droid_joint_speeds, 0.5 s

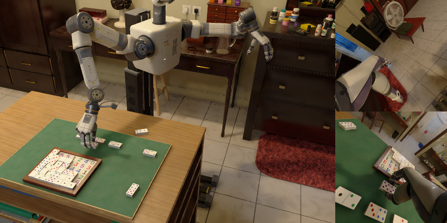R joints 23 131 -85 119 29 -28 127, 186 -678 875, 1 -3 -100, 31 -95 3, 25, tips 15 28 124, 24 67 125, 6 67 125, -10 40 58, -21 40 53. L joints 83 46 -53 107 63 -101 49, 569 214 1110, 0 0 -100, -100 0 0, 96, tips 15 12 123, 21 -106 124, 4 -106 125, -13 -107 122, -28 -104 102. Torso joints 650. Base. Camera 1151 -1399 1814, -50 67 -55, 80 60 2

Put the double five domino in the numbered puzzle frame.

[-0.02, 0.00, -0.22, -0.45, 0.04, 0.46, -0.14, 0.90, 0.000, 0.000, 0.000, 0.000, 0.000, 0.000, 0.000, 0.000, 0.000, -0.001, 0.005, -0.004, -0.002, 0.004, -0.003, 0.00, 0.00, 0.00, 0.00, 0.00, 0.00, 0.00, 0.00, 0.000, 0.000, 0.000, 0.000, 0.000, 0.000, 0.000, 0.000, 0.000, 0.000, 0.000, 0.000, 0.000, 0.000, 0.000, 0.000, 0.000, 0.000, 0.000]
